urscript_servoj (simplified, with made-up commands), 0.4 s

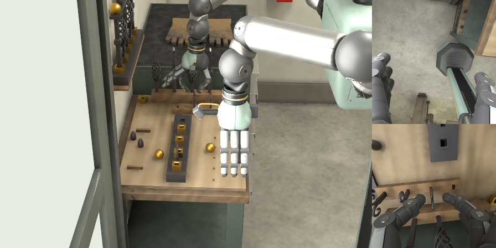R joints 100 59 -115 103 -70 -1 135, 518 -358 983, 7 0 -100, 100 -3 7, 26, tips 0 -23 145, 23 102 129, 0 21 147, -23 103 129. L joints 154 58 -142 127 -78 28 -123, 408 337 1183, 0 0 -100, 0 -100 0, 126, tips 0 76 145, 23 -74 147, 0 -74 147, -23 -74 147. Torso joints 837. Base. Camera 479 1578 2025, 3 -85 -52, -100 -3 -1
right: servoj([1.7529, 1.0265, -2.0104, 1.7931, -1.2150, -0.0205, 2.3527])
right: rq_move(203)
right: set_thumb([0.000, -0.023, 0.145])
right: set_index([0.023, 0.102, 0.129])
right: set_middle([0.000, 0.021, 0.147])
right: set_ring([-0.023, 0.103, 0.129])
left: servoj([2.6946, 1.0071, -2.4768, 2.2129, -1.3610, 0.4816, -2.1425])
left: rq_move(0)
left: set_thumb([0.000, 0.076, 0.145])
left: set_index([0.023, -0.074, 0.147])
left: set_middle([0.000, -0.074, 0.147])
left: set_ring([-0.023, -0.074, 0.147])
set_torso([0.837])
set_base([0.000, 0.000, 0.0000])

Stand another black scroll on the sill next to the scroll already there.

right: servoj([1.7732, 1.0655, -2.0377, 1.7766, -1.2082, -0.0125, 2.2961])
right: set_index([0.023, 0.102, 0.130])
left: servoj([2.6927, 1.0061, -2.4771, 2.2124, -1.3599, 0.4801, -2.1421])
